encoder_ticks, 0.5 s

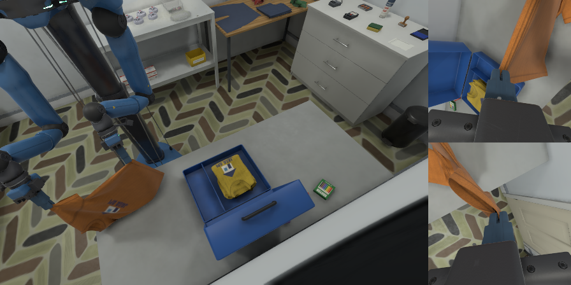R joints 6 7 122 10 -103 -88, 528 -221 1125, 44 13 -89, 90 -9 43, 2. L joints -34 -3 133 -26 -104 -49, 437 89 1129, 54 14 -83, -78 -29 -56, 2. Torso joints 842. Base. Camera 938 368 1823, -54 11 -83, 30 95 -8
2112,2129,3438,2164,873,1052,2,1663,2011,3558,1756,865,1492,2,842,0,0,2048

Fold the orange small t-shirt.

2082,2175,3335,2153,920,1061,0,1724,2044,3480,1779,889,1445,0,842,0,0,2048
